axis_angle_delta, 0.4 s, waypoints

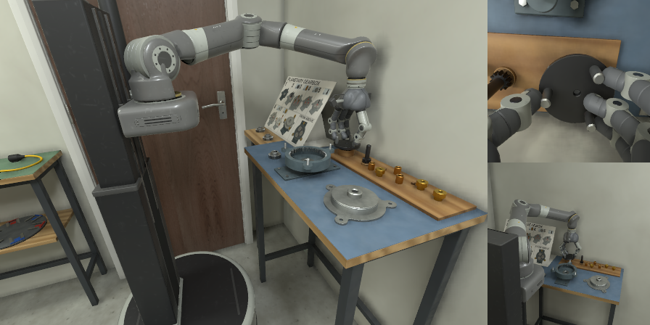R 701 -9 74, 0 0 -100, -11 99 0, 44, tips 0 -41 175, 30 43 178, 0 27 176, -30 42 178. Camera 176 -758 372, 15 90 -41, 98 -19 -7

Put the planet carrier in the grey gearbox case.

position: -0.6 -0.1 5.0; rotation: -0.79 -0.59 0.18 0.1; gripper: 2.9; thumb: 0.0 2.3 -0.6; index: 0.0 -1.7 -0.3; middle: 0.0 0.0 0.0; ring: 0.0 -1.7 -0.3
